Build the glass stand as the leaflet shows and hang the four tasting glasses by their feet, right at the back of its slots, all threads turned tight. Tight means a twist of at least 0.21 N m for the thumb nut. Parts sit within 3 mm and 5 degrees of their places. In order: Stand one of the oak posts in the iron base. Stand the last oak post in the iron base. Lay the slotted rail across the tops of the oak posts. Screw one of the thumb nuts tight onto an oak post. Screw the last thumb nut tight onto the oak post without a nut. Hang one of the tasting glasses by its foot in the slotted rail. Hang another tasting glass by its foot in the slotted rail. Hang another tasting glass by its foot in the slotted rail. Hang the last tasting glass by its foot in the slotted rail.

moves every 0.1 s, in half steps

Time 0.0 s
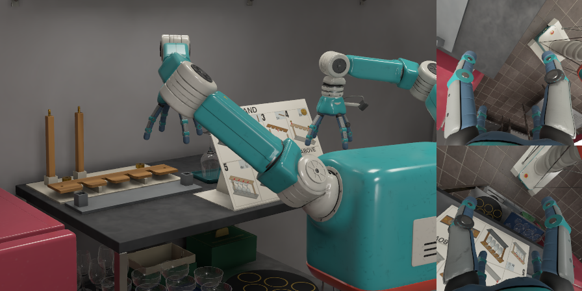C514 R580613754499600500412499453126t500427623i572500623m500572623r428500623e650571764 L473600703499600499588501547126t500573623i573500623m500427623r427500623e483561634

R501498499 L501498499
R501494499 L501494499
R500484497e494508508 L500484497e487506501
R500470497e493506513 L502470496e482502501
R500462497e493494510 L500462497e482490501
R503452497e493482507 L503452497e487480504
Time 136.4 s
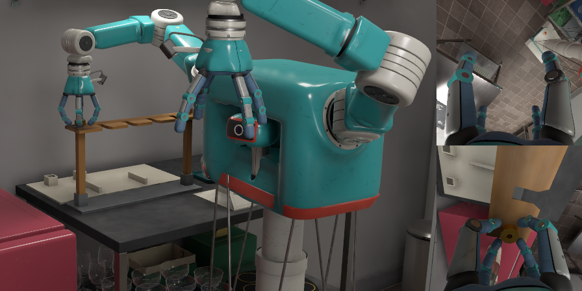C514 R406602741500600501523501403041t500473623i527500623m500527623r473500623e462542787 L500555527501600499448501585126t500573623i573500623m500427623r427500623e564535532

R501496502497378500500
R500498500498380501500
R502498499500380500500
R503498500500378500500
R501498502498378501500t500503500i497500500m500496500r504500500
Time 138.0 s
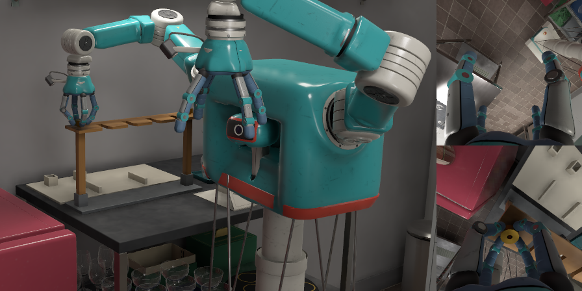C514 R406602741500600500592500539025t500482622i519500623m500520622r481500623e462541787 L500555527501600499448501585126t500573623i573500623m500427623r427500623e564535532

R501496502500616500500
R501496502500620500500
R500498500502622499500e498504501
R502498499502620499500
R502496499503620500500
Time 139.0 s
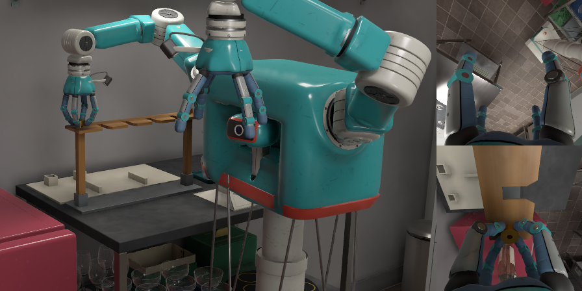C514 R407602741500600500476500403025t500482622i519500623m500520622r481500623e462541787 L500555527500600499448501585126t500573623i573500623m500427623r427500623e564535532

R500498500500622500500
R500498500503620500500e497506503
R500498500503620500500
R500496500500620500500
R500498500500622500500
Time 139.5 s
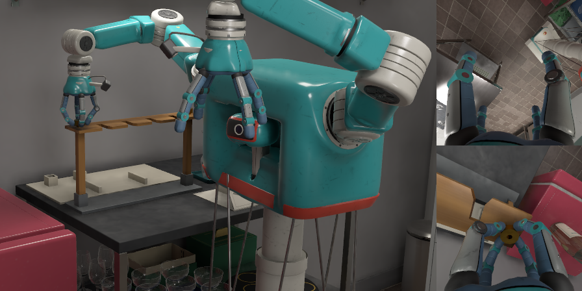C514 R407602741500600500402500479025t500482622i519500623m500520622r481500623e462541787 L500555527501600499448501585126t500573623i573500623m500427623r427500623e564535532

R500498500500622500500
R500498500500622500500
R500498500502620499500
R501498502502620499500
R501498502501620502500
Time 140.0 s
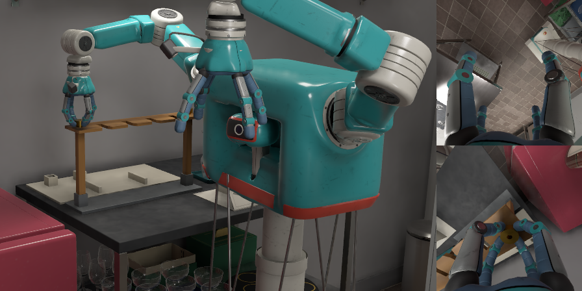C514 R406602741501600500439501579025t500482622i519500623m500520622r481500623e462541787 L500555527501600499448501585126t500573623i573500623m500427623r427500623e564535532

R501496502501622502500
R501498502502622499500t500506498i491500496m500492497r509500496
R501498502502620499500t500502499i497500499m500497499r503500499
R501498502500612500500t500499500i501500500m500501500r499500500
R501498502500572500500t500498500i502500500m500502500r498500500
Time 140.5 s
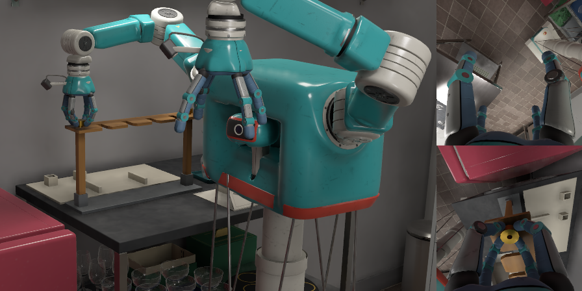C514 R406602741500600500542500591026t500481623i519500623m500521623r480500623e462540787 L500555526501600499448501585126t500573623i573500623m500427623r427500623e564535532

R503498500500518500500t500497500i503500500m500503500r497500500
R503498500500454500500t500496500i504500500m500504500r496500500
R501498502500406500500t500494500i506500500m500505500r495500500
R500498500498384501500m500503500
R500498500498380501500t500496500m500502500r497500500e500508503
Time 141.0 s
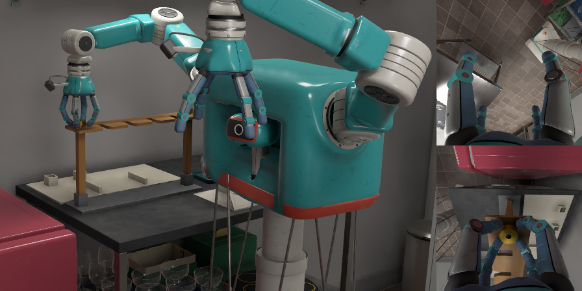C514 R407602741501600500509500600036t500476623i524500623m500526623r475500623e462540787 L500555527501600499448501585126t500573623i573500623m500427623r427500623e564535532

R501496502498380501500
R500496500500380500500
R501498502500380500500
R503498500499380498500
R503498500499378498500
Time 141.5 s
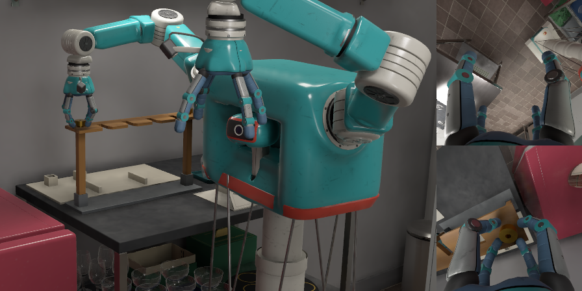C514 R406602741500600500409500542040t500473623i527500623m500527623r473500623e462541787 L500555527501600499448501585126t500573623i573500623m500427623r427500623e564535532

R500498500498378501500
R500498500498380501500
R501498502500380500500
R501498502500380500500
R501496502500378500500
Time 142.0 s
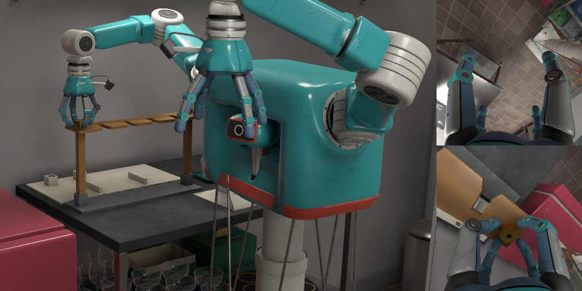C514 R406602741500600500416500446040t500473623i527500623m500527623r473500623e462541787 L500555527501600499448501585126t500573623i573500623m500427623r427500623e564535532

R501496502499378498500
R503498500499380498500
R502498499498380501500
R500498500498380501500
R501496502498380501500
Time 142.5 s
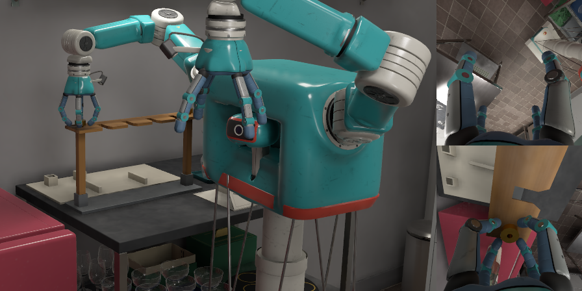C514 R406602741500600500523500403040t500473623i527500623m500527623r473500623e462541787 L500555527501600499448501585126t500573623i573500623m500427623r427500623e564535532

R501498502500378500500
R501498502500378500500
R500498500499380498500
R500498500497380500500e500506503
R503498500498380501500t500503500i496500500m500497500r504500500
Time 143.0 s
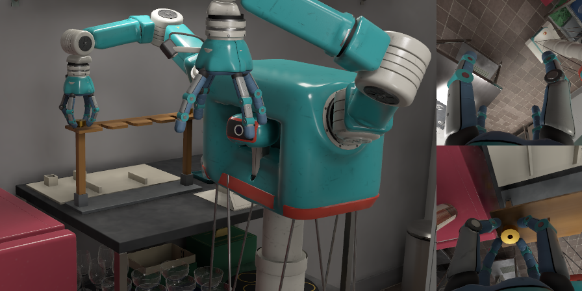C514 R406602741501600500598499478040t500473623i527500623m500527623r473500623e462542787 L500555527501600499448501585126t500573623i573500623m500427623r427500623e564535532

R503496500498378501500t500509500i495500500m500496500r505500500
R501498502500386500500r505500500
R500498500500430500500t500504500i495500500m500496500r505500500
R500498500500474500500t500503500i495500500m500496500r505500500
Rt500499500m500496500
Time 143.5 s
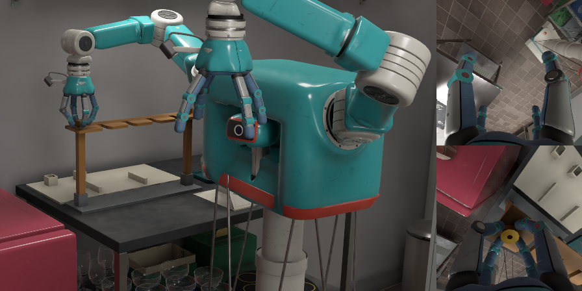C514 R406602741500600500586499551029t500480623i521500623m500523623r478500623e462542787 L500555527501600499448501585126t500573623i573500623m500427623r427500623e564535532

Ri499500500m500501500r501500500
Rt500503498i495500497m500495498r506500497
Rt500507497i490500495m500490496r511500495
R501498502500510500500t500509496i487500493m500487494r514500493
R501496502500550500500i487500495
R501496502500594500500t500507497i488500495r513500494
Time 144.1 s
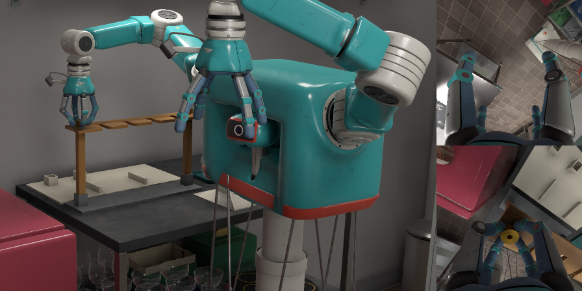C514 R406602741501600500592499539025t500482622i519500622m500520622r481500623e462542787 L500555527501600499448501585126t500573623i573500623m500427623r427500623e564535532

R501496502501616502500m500489495
R502496499501620502500
R502496499500620500500
R500496500500622500500
R500496500502622499500
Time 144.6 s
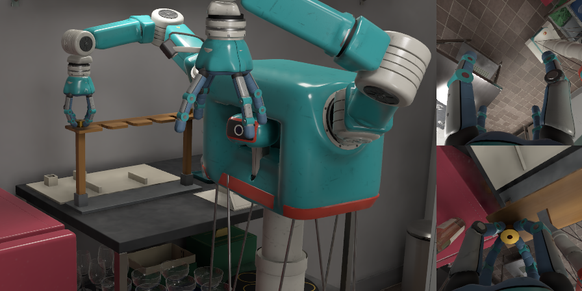C514 R406602741500600500583500445025t500482622i519500622m500520622r481500623e462541787 L500555527501600499448501585126t500573623i573500623m500427623r427500623e564535532

R501496502502622499500
R503496500500620500500
R502496499501620502500
R500496500502622499500e497506503
R500496500500620500500
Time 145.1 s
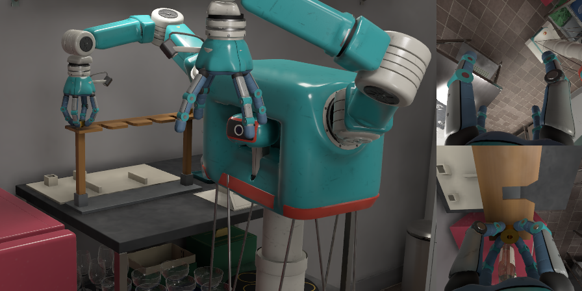C514 R407602741500600500487500401025t500482622i519500623m500520622r481500623e462541787 L500555527501600499448501585126t500573623i573500623m500427623r427500623e564535532

R500496500500620500500
R500496500502622499500
R500498500502622499500
R500498500501622502500
R500496500501622502500
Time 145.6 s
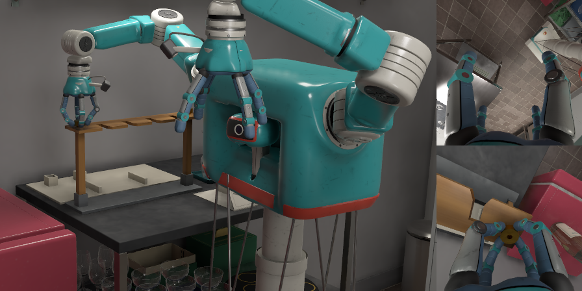C514 R407602741500600500402500480025t500482622i519500623m500520622r481500623e462541787 L500555527501600499448501585126t500573623i573500623m500427623r427500623e564535532

R500496500500620500500
R500498500500620500500
R500496500502620499500
R501496502502622499500
R501498502501622502500
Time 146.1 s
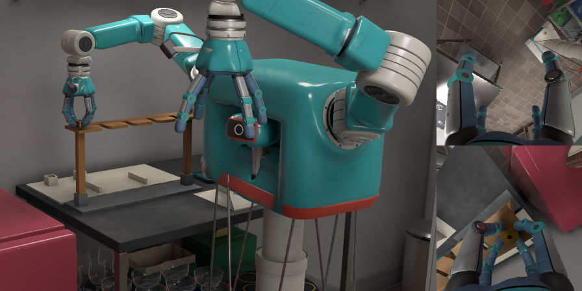C514 R406602741501600500439501579025t500482622i519500623m500520622r481500623e462541787 L500555527501600499448501585126t500573623i573500623m500427623r427500623e564535532

R501496502501622502500
R501496502502620499500t500506498i491500496m500492497r509500496
R501498502502620499500t500502499i497500499m500497499r503500499e498506501
R501498502500612500500t500499500i501500500m500501500r499500500
R503496500500572500500t500498500i502500500m500502500r498500500
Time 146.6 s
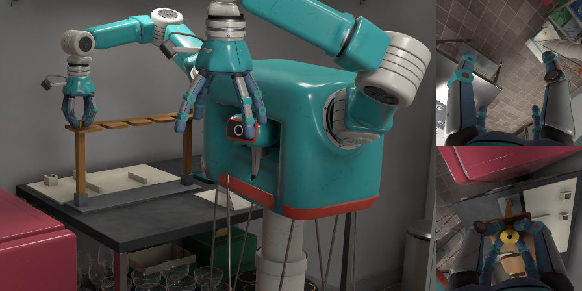C514 R406602741500600500533500594026t500482622i519500623m500521622r480500623e462541787 L500555527501600499448501585126t500573623i573500623m500427623r427500623e564535532

R503498500500520500500t500496500i503500500m500503500r497500500
R500498500500454500500t500496500i504500500m500504500r496500500
R501498502500406500500t500494500i506500500m500505500r495500500
R501498502500384500500m500503500
R503498500498380501500r497500500
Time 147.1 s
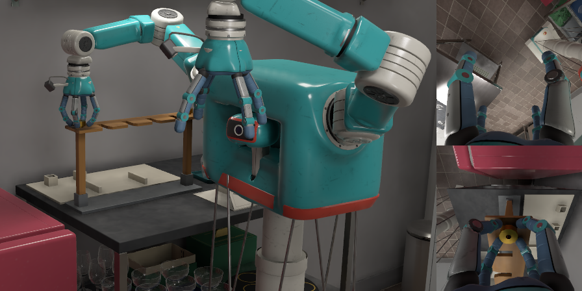C514 R406602741501600500510500600037t500475622i525500623m500526622r475500623e462541787 L500555527501600499448501585126t500573623i573500623m500427623r427500623e564535532

R502498499498378501500
R500496500498378501500
R500496500500380500500t500499501m500501501r499500500
R501498502500380500500
R501498502499380498500
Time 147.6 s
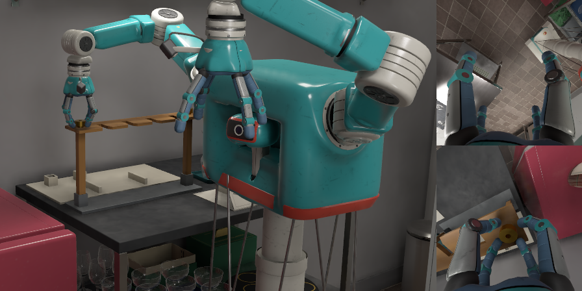C514 R406602741500600500409500542041t500473623i527500623m500527623r473500623e462541787 L500555527501600499448501585126t500573623i573500623m500427623r427500623e564535532

R501498502499380498500
R501498502498380501500
R501498502498378501500
R503498500500378500500
R502498499500380500500
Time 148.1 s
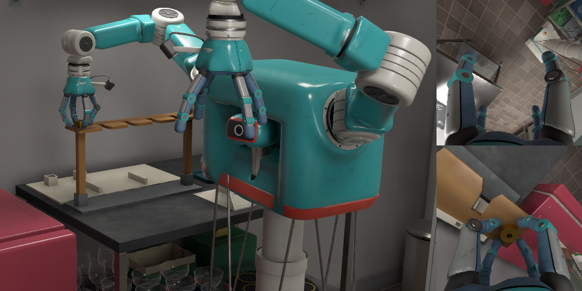C514 R407602741500600500422500437041t500473623i527500623m500527623r473500623e462541787 L500555527501600499448501585126t500573623i573500623m500427623r427500623e564535532

R500498500500380500500e497508503
R500498500500380500500
R500496500497378500500
R503498503499380498500
R501498502498380501500
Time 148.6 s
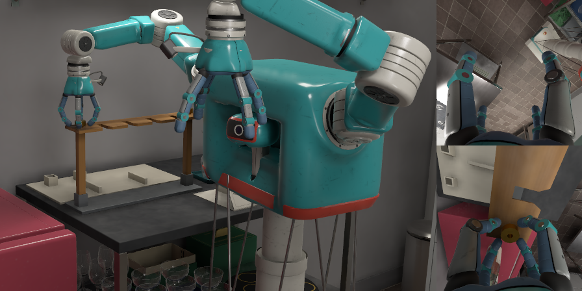C514 R406602741501600500512500401041t500473623i527500623m500527623r473500623e462542787 L500555527501600499448501585126t500573623i573500623m500427623r427500623e564535532

R503498500498378501500
R501496502498380501500
R500496500500380500500
R500498500500380500500
R500498500498380501500t500505500i496500500m500495500r504500500
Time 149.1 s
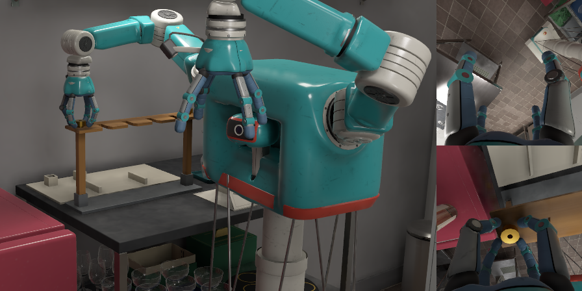C514 R406602741501600500597500478041t500473623i527500623m500527623r473500623e461542787 L500555527501600499448501585126t500573623i573500623m500427623r427500623e564535532

R501498502498378501500t500506500m500494500r505500500
R503498500500386500500i496500500
R503498500500428500500t500506500i495500500m500494500r505500500
Rm500495500r505500500
Ri495500500r505500500
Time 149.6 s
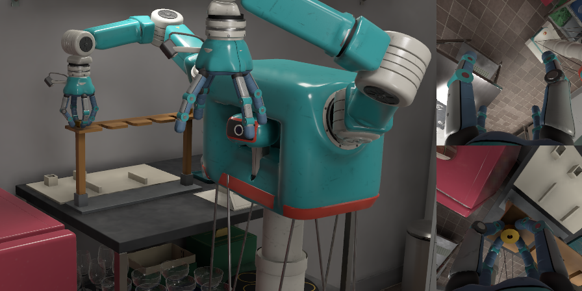C514 R406602741500600500586500552027t500480624i522500623m500521624r479500623e462542787 L500555527501600499448501585126t500573623i573500623m500427623r427500623e564535532

R501498502500500500500t500502499i498500499m500496498r502500499
Rt500506497i493500497m500491496r506500497
Rt500509495i489500494m500486493r511500494
R501498502500508500500t500509495i488500494m500486493r512500494
R501496502500550500500i489500495r511500495
R500496500500594500500i490500496
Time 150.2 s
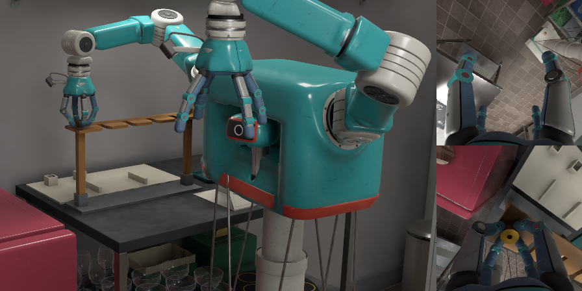C514 R407602741500600500592500538024t500482623i519500622m500519623r481500622e462542787 L500555527501600499448501585126t500573623i573500623m500427623r427500623e564535532

R500496500500616500500m500487494
R502496499500620500500
R501496502501622502500
R501496502503622500500e498506501
R500496500502620499500
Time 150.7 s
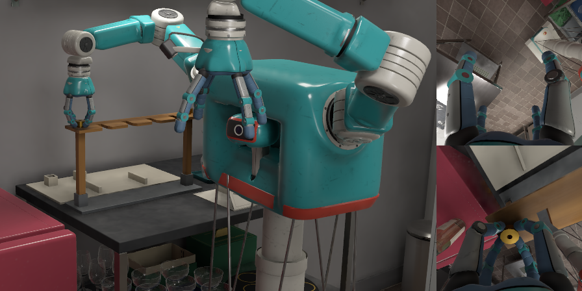C514 R406602741500600500576500435024t500482622i519500622m500520623r481500622e462542787 L500555527501600499448501585126t500573623i573500623m500427623r427500623e564535532

R502496499500620500500
R501496502500622500500
R503496500500622500500
R500496500502620499500
R500496500502620499500
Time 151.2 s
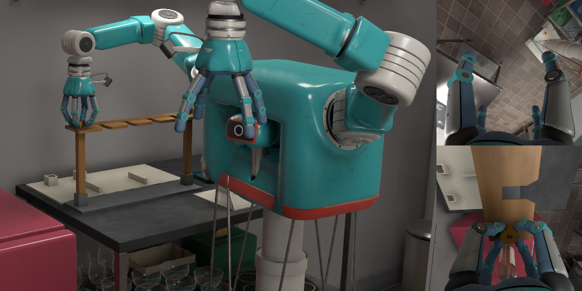C514 R407602741500600500486500401024t500482622i520500622m500520623r481500622e462542787 L500555527501600499448501585126t500573623i573500623m500427623r427500623e564535532

R501496502503620500500
R503496500501622502500
R502496499500622500500
R500496500500616500500
R501498502500484500500
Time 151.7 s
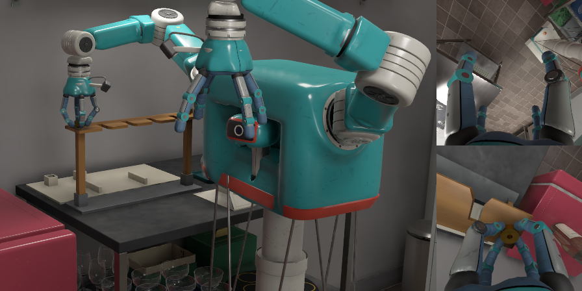C514 R407602741500600500405500468025t500481622i520500622m500520623r481500622e462541787 L500555527501600499448501585126t500573623i573500623m500427623r427500623e564535532

hold
R503498500500468500500i488500495r509500496
hold
hold
R501498502500526500500
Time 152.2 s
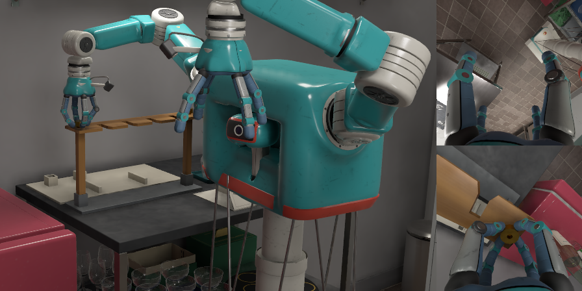C514 R407602741500600500412500453024t500481622i520500622m500519623r482500622e462541787 L500555527501600499448501585126t500573623i573500623m500427623r427500623e564535532

R501498502500552500500t500515493i480499489m500478489r518499491
R501496502500564500500t500523486i469499479m500467478r529499481
R501496502500560500500t500526484i466499475m500465474r532499477
R500496500500538500500m500464474
Rr530499478
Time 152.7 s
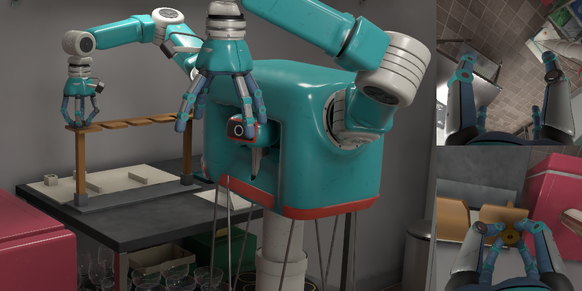C514 R407603741500600500400500497022t500483622i519500622m500519622r483500621e462541787 L500555527501600499448501585126t500573623i573500623m500427623r427500623e564535532

R500496500500504500500
Rm501465474
Rt500519489i473500483m501472482r524499485
Rt500507497i490500496m500489496r509500496
Rt500499500i501500500m500501500r499500500
Rt500498500i502500500m500502500r498500500
Rt500497500i503500500m500503500r498500500
Rt500497500i503500500m500504500r497500500
Rt500494500i506500500m500506500r494500500
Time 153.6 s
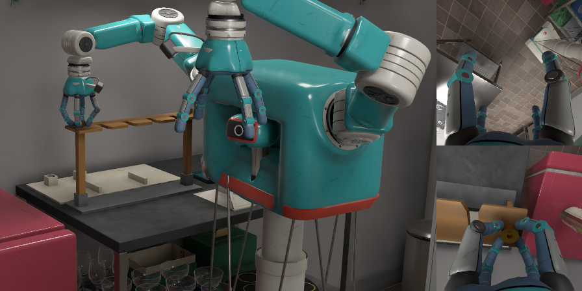C514 R406602741500600500400500498030t500478623i522500622m500522623r480500622e462541787 L500555527501600499448501585126t500573623i573500623m500427623r427500623e564535532

Ri505500501r494500501
Ri503500501r495500501
hold
Rt500499500
hold
Rr499500500
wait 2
R501488502500490500500t500491500i509500500m500509500r491500500
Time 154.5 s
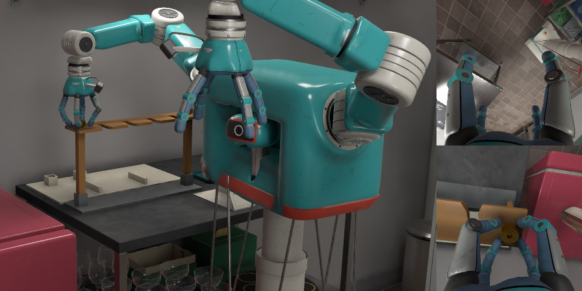C514 R407602741500600500400500498040t500473623i527500623m500527623r473500623e462541787 L500555527501600499448501585126t500573623i573500623m500427623r427500623e564535532

R503478503500476500500t500484500i516500500m500516500r484500500
R502468509500460500500
R501466517500448500500t500491500
R500468528500436500500m500505500
R500472537498428501500
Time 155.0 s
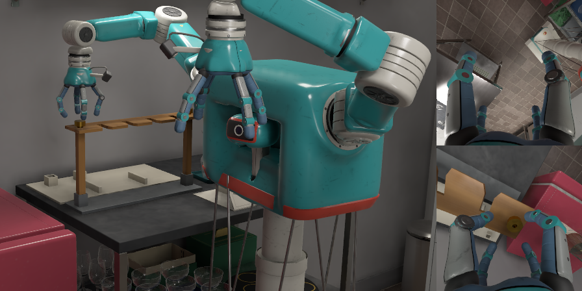C514 R407595745500600500409500460071t500457623i542500623m500542623r458500623e465539787 L500555527501600499448501585126t500573623i573500623m500427623r427500623e564535532

R501474548500422500500
R502474556500420500500i501500500e529494510
R502474558500416500500e527498511
R501476557500416500500
R501478551500420500500
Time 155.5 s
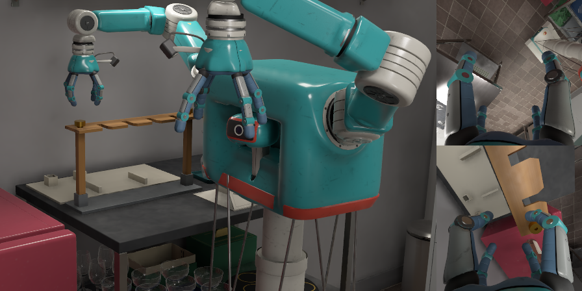C514 R407589757500600500454500411072t500457623i543500623m500543623r457500623e472538790 L500555527501600499448501585126t500573623i573500623m500427623r427500623e564535532

R502480543500424500500
R502482537501430502500
R502486530501438502500
R501490523500454500500
R500492516500470500500
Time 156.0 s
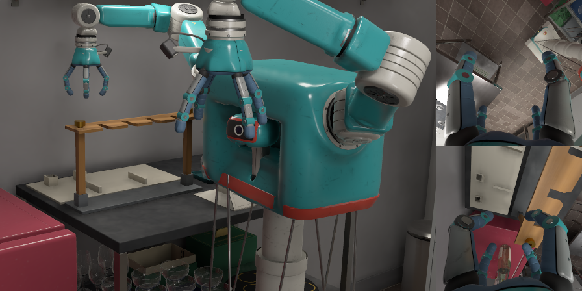C514 R407585768500600500518500402072t500457623i543500623m500543623r457500623e475537791 L500555527501600499448501585126t500573623i573500623m500427623r427500623e564535532

R499494508500484500500
hold
hold
B499500499
B491500495
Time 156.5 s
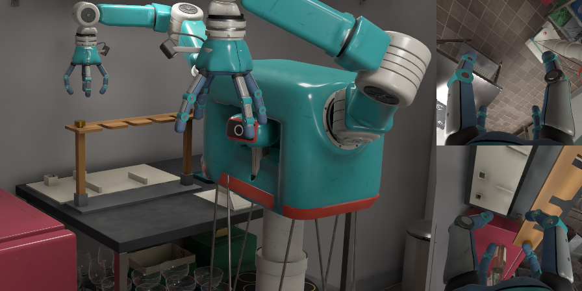C514 R407585769500600500525500403072t500457623i543500623m500543623r457500623e476537791 L500555527501600499448501585126t500573623i573500623m500427623r427500623e564535532

R503498500 B477500487
B463501477
R515494511 L513492510 B452501471
B447500468
L500498500 B448499466
